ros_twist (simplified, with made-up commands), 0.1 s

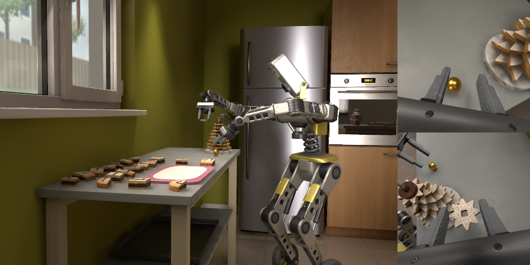R 453 -418 1029, 47 47 -74, 71 -70 0, 49. L 536 -148 903, 17 -75 -64, -97 -23 0, 44. Base. Camera 1834 1616 1072, -55 -83 -5, -83 55 1

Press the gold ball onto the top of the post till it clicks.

right_twist: {linear: {x: -0.027, y: 0.118, z: 0.107}, angular: {x: 0.04, y: 0.00, z: -0.21}}
right_gripper: {position: 0.046}
left_twist: {linear: {x: 0.020, y: 0.020, z: -0.028}, angular: {x: 0.01, y: -0.01, z: 0.04}}
left_gripper: {position: 0.044}
cmd_vel: {linear: {x: 0.000, y: 0.000}, angular: {z: 0.00}}
